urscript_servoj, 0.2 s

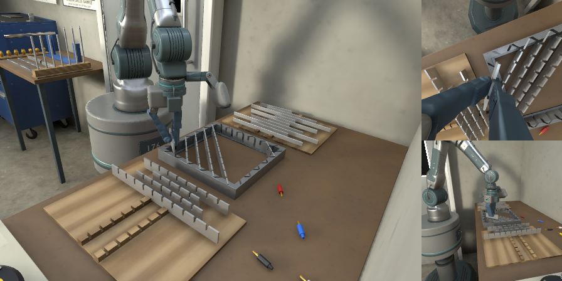R joints 20 14 123 0 43 12, 430 -140 907, 0 1 -100, 53 85 0, 3. Torso joints 96. Base. Camera 954 -575 1273, -59 66 -47, 72 69 6
servoj([0.3413, 0.2504, 2.1470, 0.0080, 0.7440, 0.2149])
rq_move(247)
set_torso([0.096])
set_base([0.000, 0.000, 0.0000])

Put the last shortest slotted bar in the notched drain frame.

servoj([0.3002, 0.2224, 2.2407, 0.0315, 0.6812, 0.3499])
rq_move(255)
